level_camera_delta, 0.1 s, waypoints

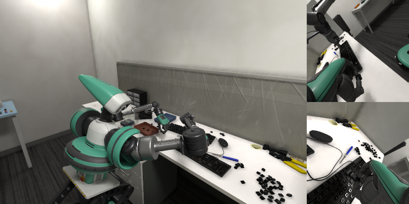R 297 619 872, 0 100 1, 88 0 -48, 4, tips 18 33 106, 18 58 107, 7 45 65, -10 42 57, -22 41 52. L 62 621 1074, 1 100 -1, -59 1 81, 3, tips 19 -33 106, 18 -59 107, 7 -44 65, -10 -43 57, -22 -41 52. Base. Camera 702, 0 33 95, 100 1 0

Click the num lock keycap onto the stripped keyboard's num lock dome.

R501501500500500500497t500502498i500497499m500499501r500500500l501499501 L500500500500500500497t499497499i501504498m500500500r500500500l500500501 B493443506
